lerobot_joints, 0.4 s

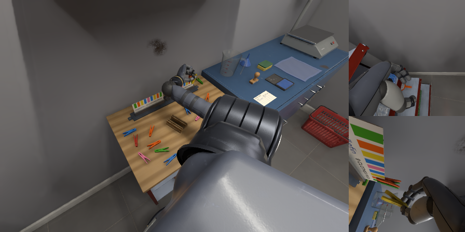R joints -4 40 10 93 -43 -84 17, 355 -701 168, -55 -78 -30, 75 -62 23, 4, tips 15 36 123, 23 56 125, 7 54 124, -10 43 56, -22 41 51. L joints 53 67 -55 111 48 -71 53, 551 350 211, 0 0 -100, -98 -19 0, 36, tips 15 -21 124, 24 -72 125, 6 -73 125, -10 -40 66, -21 -39 60. Torso joints 809. Base. Head -58 52. Camera 90 -64 664, 33 -53 -79, -85 -53 0
{"right_j1.pos": -4.3, "right_j2.pos": 40.5, "right_j3.pos": 9.9, "right_j4.pos": 92.5, "right_j5.pos": -42.8, "right_j6.pos": -84.0, "right_j7.pos": 16.7, "right_grip.pos": 4, "right_thumb_x.pos": 14.7, "right_thumb_y.pos": 35.7, "right_thumb_z.pos": 122.7, "right_index_x.pos": 22.8, "right_index_y.pos": 55.5, "right_index_z.pos": 124.8, "right_middle_x.pos": 6.6, "right_middle_y.pos": 53.9, "right_middle_z.pos": 123.9, "right_ring_x.pos": -9.8, "right_ring_y.pos": 42.7, "right_ring_z.pos": 55.9, "right_little_x.pos": -21.8, "right_little_y.pos": 41.5, "right_little_z.pos": 51.1, "left_j1.pos": 53.1, "left_j2.pos": 67.2, "left_j3.pos": -55.0, "left_j4.pos": 110.7, "left_j5.pos": 48.5, "left_j6.pos": -71.4, "left_j7.pos": 53.4, "left_grip.pos": 38, "left_thumb_x.pos": 15.2, "left_thumb_y.pos": -21.1, "left_thumb_z.pos": 123.9, "left_index_x.pos": 23.7, "left_index_y.pos": -72.4, "left_index_z.pos": 125.1, "left_middle_x.pos": 6.4, "left_middle_y.pos": -72.6, "left_middle_z.pos": 125.1, "left_ring_x.pos": -9.9, "left_ring_y.pos": -40.4, "left_ring_z.pos": 66.1, "left_little_x.pos": -21.1, "left_little_y.pos": -39.5, "left_little_z.pos": 59.7, "t1.pos": 809.4, "forward.pos": 0.0, "left.pos": 0.0, "turn_left.pos": 0.0, "pan.pos": -58.2, "tilt.pos": 51.7}

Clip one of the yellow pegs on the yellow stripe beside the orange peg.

{"right_j1.pos": 0.5, "right_j2.pos": 43.5, "right_j3.pos": -1.8, "right_j4.pos": 90.6, "right_j5.pos": -45.0, "right_j6.pos": -78.5, "right_j7.pos": 5.1, "right_grip.pos": 0, "right_thumb_x.pos": 19.8, "right_thumb_y.pos": 62.2, "right_thumb_z.pos": 111.3, "right_index_x.pos": 20.4, "right_index_y.pos": 38.6, "right_index_z.pos": 117.8, "right_middle_x.pos": 4.9, "right_middle_y.pos": 40.4, "right_middle_z.pos": 117.5, "right_ring_x.pos": -10.0, "right_ring_y.pos": 42.6, "right_ring_z.pos": 55.7, "right_little_x.pos": -21.4, "right_little_y.pos": 41.5, "right_little_z.pos": 51.1, "left_j1.pos": 53.1, "left_j2.pos": 67.2, "left_j3.pos": -55.0, "left_j4.pos": 110.8, "left_j5.pos": 48.5, "left_j6.pos": -71.4, "left_j7.pos": 53.4, "left_grip.pos": 38, "left_thumb_x.pos": 15.3, "left_thumb_y.pos": -20.6, "left_thumb_z.pos": 123.9, "left_index_x.pos": 23.7, "left_index_y.pos": -72.3, "left_index_z.pos": 125.0, "left_middle_x.pos": 6.3, "left_middle_y.pos": -72.7, "left_middle_z.pos": 125.1, "left_ring_x.pos": -10.0, "left_ring_y.pos": -40.5, "left_ring_z.pos": 65.7, "left_little_x.pos": -20.7, "left_little_y.pos": -39.5, "left_little_z.pos": 59.7, "t1.pos": 809.4, "forward.pos": 0.0, "left.pos": 0.0, "turn_left.pos": 0.0, "pan.pos": -58.1, "tilt.pos": 51.8}
